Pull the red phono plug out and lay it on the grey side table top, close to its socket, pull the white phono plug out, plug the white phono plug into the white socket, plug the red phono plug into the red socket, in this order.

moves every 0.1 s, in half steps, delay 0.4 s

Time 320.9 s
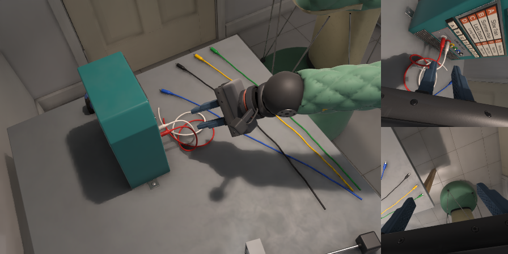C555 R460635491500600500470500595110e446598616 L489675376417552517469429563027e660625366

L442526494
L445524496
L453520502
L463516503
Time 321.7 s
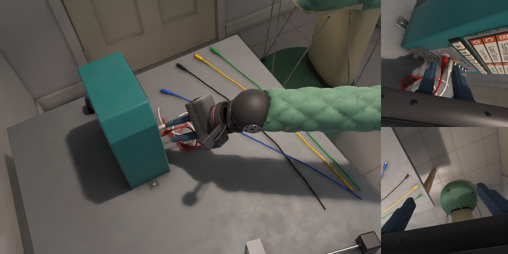C555 R460635491500600500470500595110e446598616 L472683373417553518469429563027e644642360

hold
L500496503
L500496503500502500473
hold
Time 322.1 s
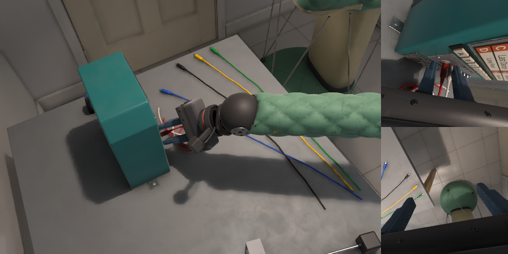C555 R460635491500600500470500595110e446598616 L467686374417553518469429563027e640647359

L501496501500500500500
hold
L501496504
L504496504
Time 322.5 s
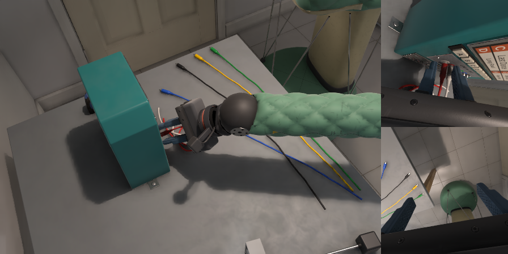C555 R460635491500600500470500595110e446598616 L467685374417553518469429564023e639647359

L510496507
L516496510
L523496514
L528496517
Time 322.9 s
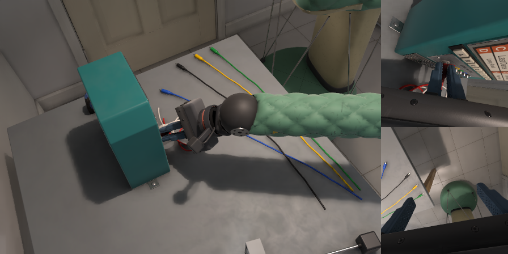C555 R460635491500600500470500595110e446598616 L467686373417553518469429564010e639647359

L531496517499502496500
L531496514494502489500
L534500511488502480500
L537504505481502473500
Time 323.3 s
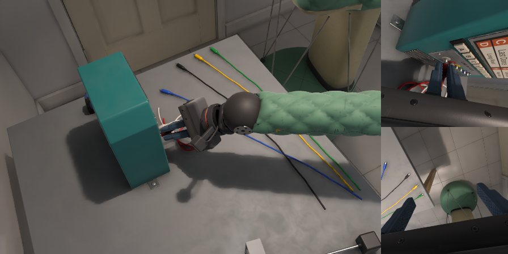C555 R460635491500600500470500595110e446598616 L469686374416552517469429563010e641645359

L537506497480500469500
L534508485480500469500
L529510478478502468500
L524514473480502466500
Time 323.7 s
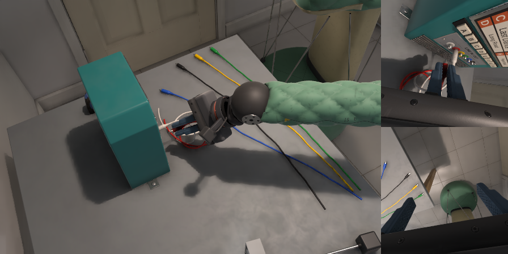C555 R460635491500600500470500595110e446598616 L477686377422561515463436568010e645641360

L518520473480502466500
L514524477478500468500
L511530483478500468500
L507534487478502468500
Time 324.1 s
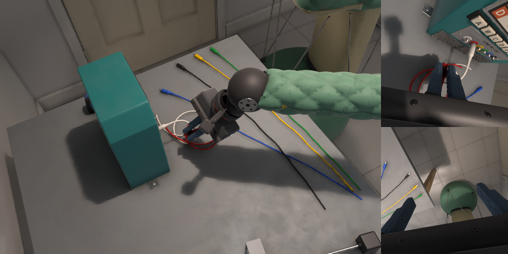C555 R460635491500600500470500595110e446598616 L483689373439579505452457577010e644642360

L504534490480502469500
L501534496483500475500
L499530499488500480500
L500518500493500487500
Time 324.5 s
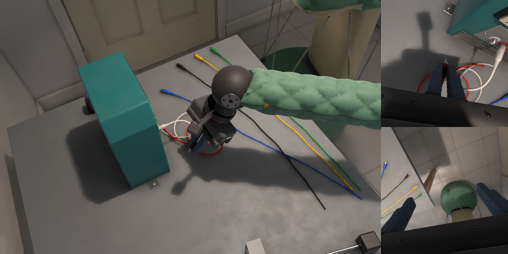C555 R460635491500600500470500595110e446598616 L486695368459591493445481581010e635650358

hold
hold
hold
L501496501499500501517
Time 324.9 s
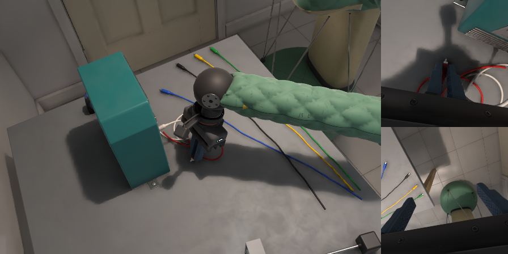C555 R460635491500600500470500595110e446598616 L486702367475596484444499583010e625660357

hold
hold
hold
L500494503
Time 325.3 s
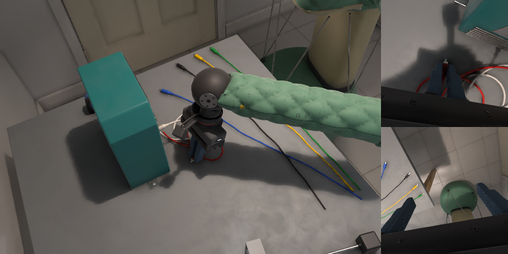C555 R460635491500600500470500595110e446598616 L486703367476596483444501583010e624661357

L504478504
L509458508500502503500
L510430510496506510500
L504410516492508517500
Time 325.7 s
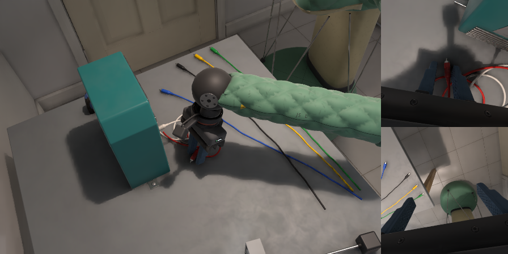C555 R460635491500600500470500595110e446598616 L486703367476595483444501583027e624660357

L483408531488510521500
L457424547488512521500
L434458553488512521500
L427492549489510520500
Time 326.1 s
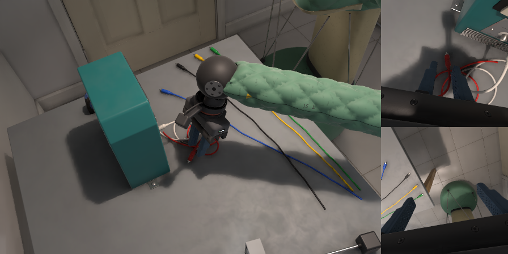C555 R460635491500600500470500595110e446598616 L487692368471594482446500584027e626658357

L437518530490508516500e452538501
L452528515493506513500e463530503
L472524503
L483522500
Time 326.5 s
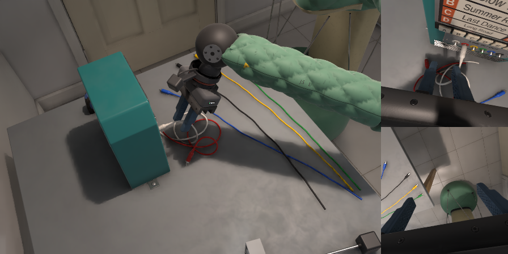C555 R460635491500600500470500595110e446598616 L477680377455586476453500588027e621659357

L491510497
hold
hold
hold
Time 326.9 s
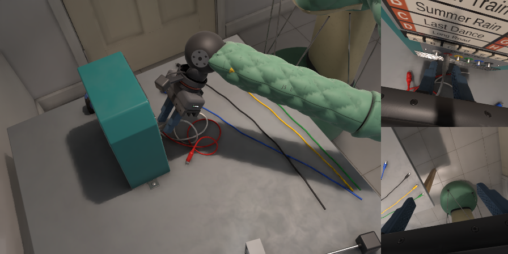C555 R460635491500600500470500595110e446598616 L468686380449582475456500590027e615665357

hold
L501496504500500500473
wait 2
L501496501
hold
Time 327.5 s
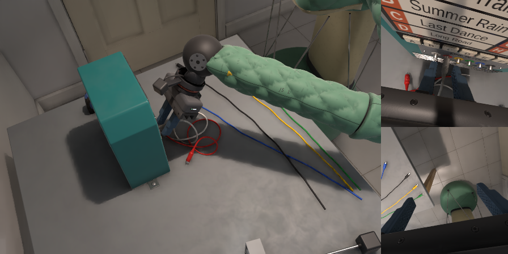C555 R460635491500600500470500595110e446598616 L467687379449582475456500590027e614666357

hold
hold
L504496504
L509496506
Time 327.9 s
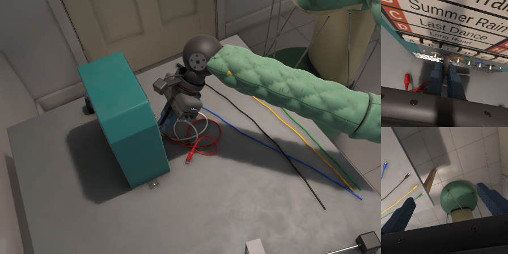C555 R460635491500600500470500595110e446598616 L467687379449582475456500590010e614666357

L514496508
L521496512
L527496515
L528496514
L524496501
L517498488500500500500
